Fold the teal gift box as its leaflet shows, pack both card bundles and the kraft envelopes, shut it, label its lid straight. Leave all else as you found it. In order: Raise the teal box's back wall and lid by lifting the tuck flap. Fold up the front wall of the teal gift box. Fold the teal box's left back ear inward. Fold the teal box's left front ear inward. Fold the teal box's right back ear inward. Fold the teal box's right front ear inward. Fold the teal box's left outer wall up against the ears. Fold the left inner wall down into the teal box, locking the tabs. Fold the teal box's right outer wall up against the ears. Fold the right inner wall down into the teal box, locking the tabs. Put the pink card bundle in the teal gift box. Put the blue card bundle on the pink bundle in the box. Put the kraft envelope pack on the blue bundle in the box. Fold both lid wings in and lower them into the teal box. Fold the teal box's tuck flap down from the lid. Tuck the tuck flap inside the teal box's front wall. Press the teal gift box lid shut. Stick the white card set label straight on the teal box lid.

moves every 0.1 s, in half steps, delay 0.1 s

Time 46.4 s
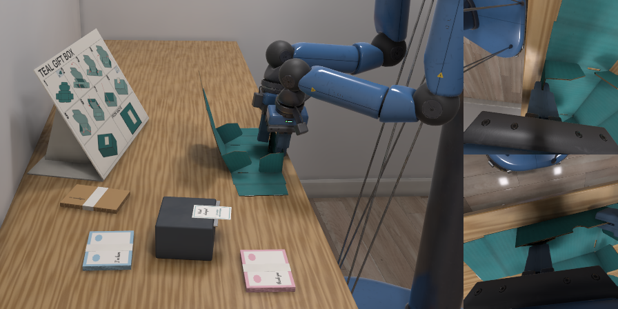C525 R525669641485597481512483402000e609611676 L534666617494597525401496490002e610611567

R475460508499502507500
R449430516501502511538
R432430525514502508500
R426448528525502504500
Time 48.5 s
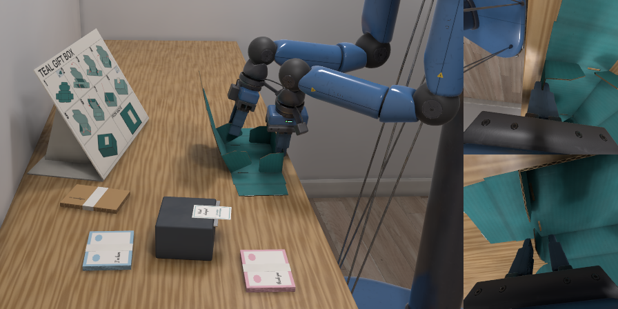C525 R504665647471596497511500401023e597611672 L534666617494597525401496490002e610611567

hold
hold
R500500500499500502500
R503502500497500513500
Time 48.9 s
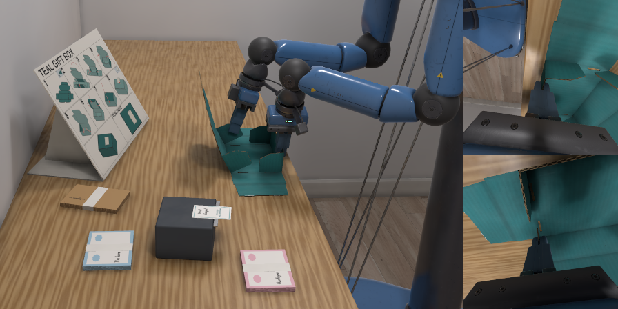C525 R504665647471596497511500401001e598611673 L534666617494597525401496490002e610611567

R507504501497500526500
R510506500496500530500
R510506500496500530500
R507506501497500529500
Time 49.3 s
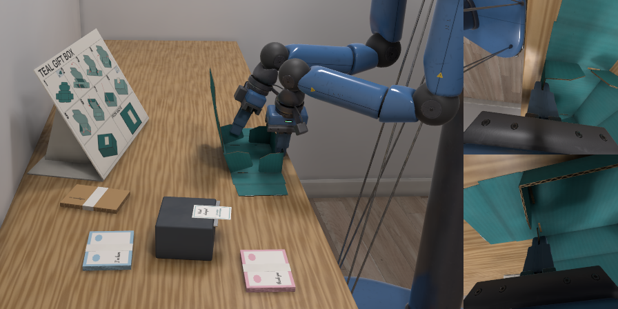C525 R505666648456590495510499401001e607611676 L534666616494597525401496490002e610611567

R507508501497500529500
R507508501496500530500
R507508501497500529500
R504508501499498517500
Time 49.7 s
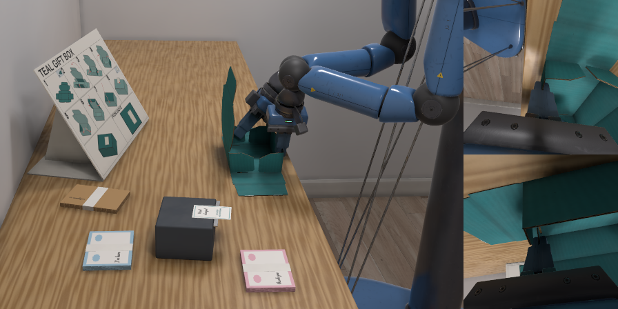C525 R507668648437577493510499401001e618609680 L534666617494597525401496490002e610611567

R503510500
R500512500500500500500
R500510500
hold
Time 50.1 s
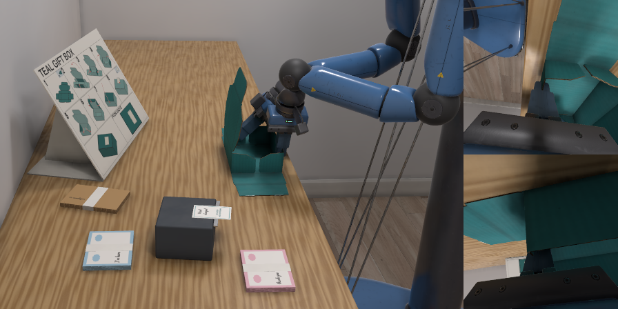C525 R507668648431572492511500401001e620609681 L534666617494597525401496489002e610611567

hold
L500500500500500500500
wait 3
L498500499500500500522
hold
hold
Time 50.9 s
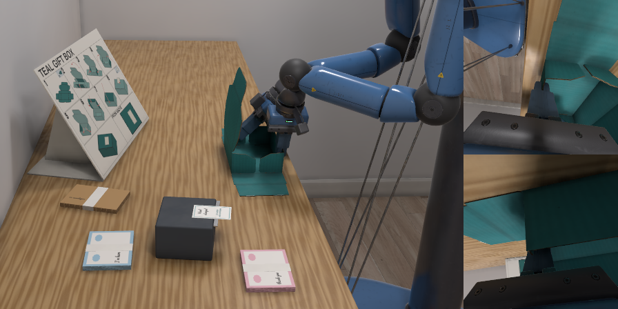C525 R507668648431572492511500401001e620609681 L534666616493597525401496489011e610611567

hold
L499500502
hold
L496482502502498501500
L490442502502488504500
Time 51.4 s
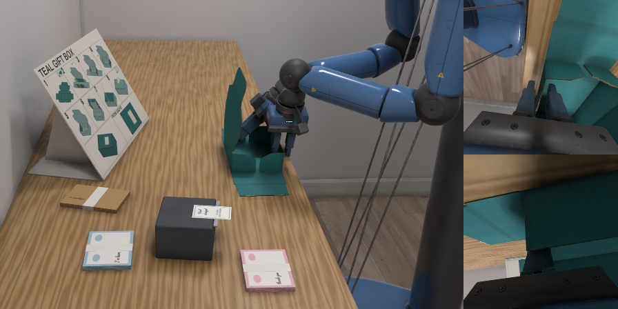C525 R507668648431572492511500401001e620609681 L534665617493597525401496488024e610611567

L482420503505474509477
L470434502509458515500
L464454497511446519500
L461462494514440521500
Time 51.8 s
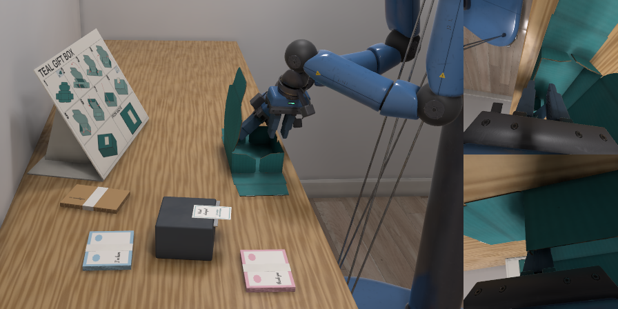C525 R507668648431572492511500401001e620609681 L529651617479594527407489465020e612611566

L458462495515440523500
L458464495517442521500
L458470497521444519500
L460478502529448518500
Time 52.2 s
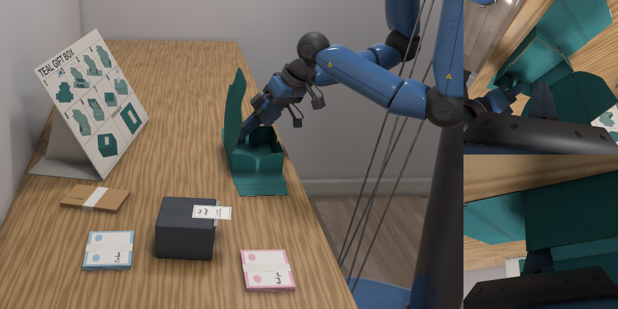C525 R507668648431572492511500401001e620609681 L520643616453585522434483426000e615611564

L462486503535452518500
L465490502533456516500
L472490503530464514500
L480492502521476509500
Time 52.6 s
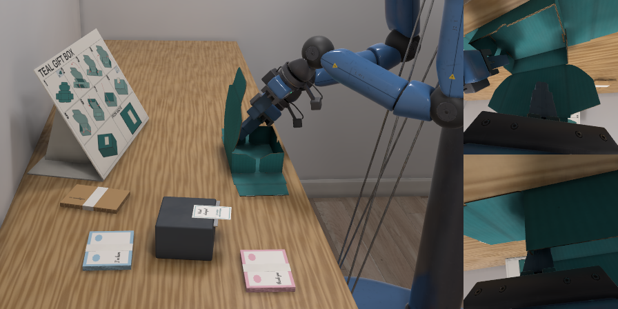C525 R507668648431572492511500401001e620609681 L513640617435573521466497406000e617611562

L477498500511486506500
L457502496
L438502494
L432504492
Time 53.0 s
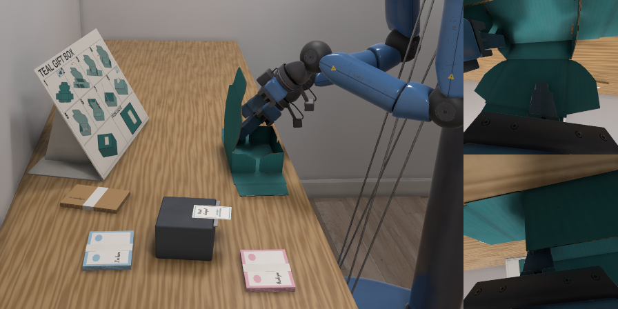C525 R507668648431572492511500401001e620609681 L505639616431569521474503403000e613611565

L442504492
L470500496
L508498493501498498500
L556494478505496491500
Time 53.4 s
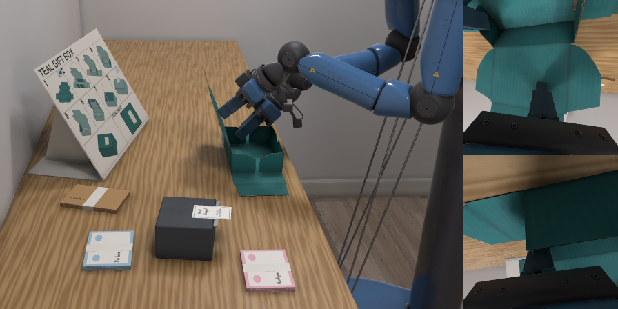C525 R507668648431572492511500401001e620609681 L496640615431569521474503403000e608611568

L588494455509492482500
L586500428514488476500
L570514410517486470500
L550532402520486465500
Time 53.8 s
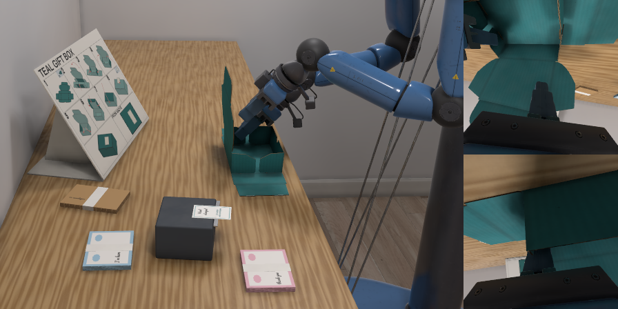C525 R507668648431572492511500401001e620609681 L511639606438575522481512403000e619611563

L532548403522486463500
L518562404522488463500
L509566412522488466500
L503558423519488469500
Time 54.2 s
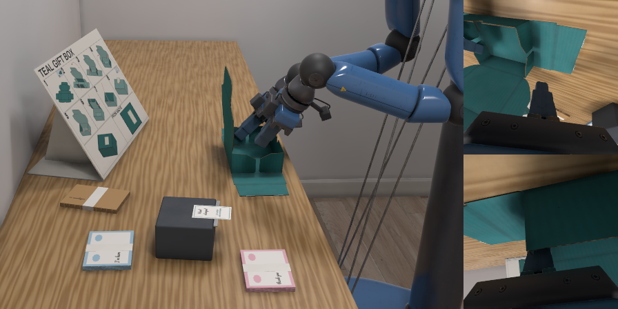C525 R507668648431572492511500401001e620609681 L519650582459586531498533406000e621611567

L503546438514492476500
L503530458510494485500
L500518477505496491500
L500508490
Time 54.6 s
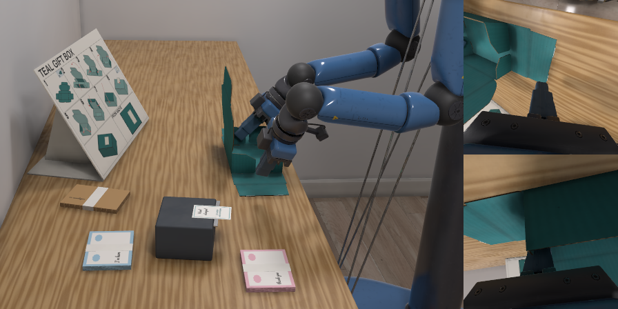C525 R507668648431572492511500401001e620609681 L520659571471588538509543410000e614611567

hold
hold
hold
R500510503490502500500 L499516502
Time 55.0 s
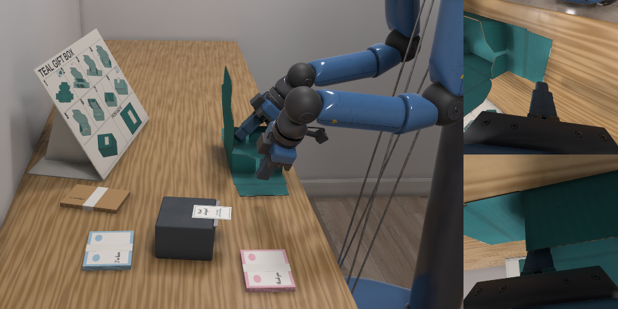C525 R507668648431572492511500401001e620609681 L520660570471588538509542410000e614611567

R499510504483502499500 L499530502500498500500
R501510506480500497500 L499536502
R501510506480500497500 L499538504
R499510504486502499500 L497538510
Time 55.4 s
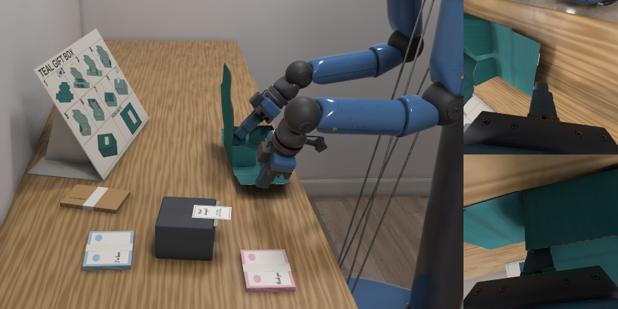C525 R507668648433572483511487401001e621608680 L520666570471588538510542410000e614611567

R500510503493502499500 L497536520
L495522532
L495506542
L492492548
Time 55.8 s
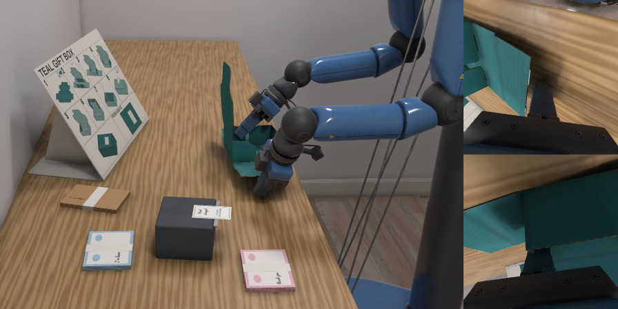C525 R507668649433571480511483402001e622608679 L519672576471588538510542410000e614611567

L493486551
L493488551
L494490549
R501510498509502502500 L494494536
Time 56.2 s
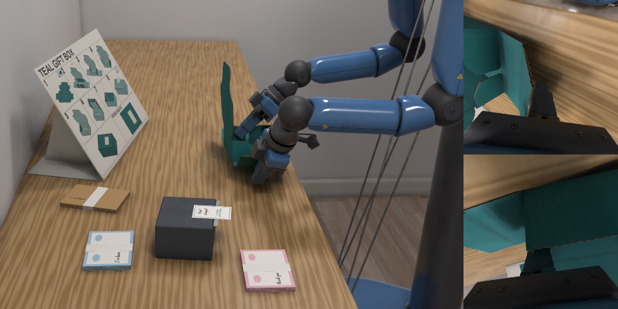C525 R507668649433571480511483402001e622608679 L518669588471588538510542410000e614611566

R500510497516502503500 L495498522
R501510496519500502500 L498496519
R501510496516500503500 L499494517500500500514
R500510497510500500500 L498492512
